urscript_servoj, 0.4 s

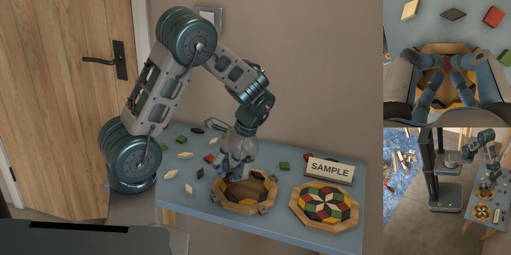R joints -10 67 24 120 -13 44 12, 434 -196 855, 6 20 -98, 49 -86 -15, 24, tips 0 -22 157, 21 0 157, 0 21 157, -21 0 157. Torso joints 583. Base. Camera -432 -164 1626, 81 7 -58, 8 -100 -1
servoj([-0.1695, 1.1735, 0.4225, 2.0871, -0.2204, 0.7595, 0.2070])
rq_move(216)
set_thumb([0.000, -0.022, 0.157])
set_index([0.021, 0.000, 0.157])
set_middle([0.000, 0.021, 0.157])
set_ring([-0.021, 0.000, 0.157])
set_torso([0.583])
set_base([0.000, 0.000, 0.0000])

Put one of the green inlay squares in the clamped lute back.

servoj([-0.3164, 1.0828, 0.3728, 2.0951, -0.1832, 0.7386, 0.3716])
rq_move(199)
set_thumb([0.000, -0.027, 0.158])
set_index([0.027, 0.000, 0.157])
set_middle([0.000, 0.027, 0.157])
set_ring([-0.027, 0.000, 0.157])
set_base([0.000, 0.000, -0.0001])
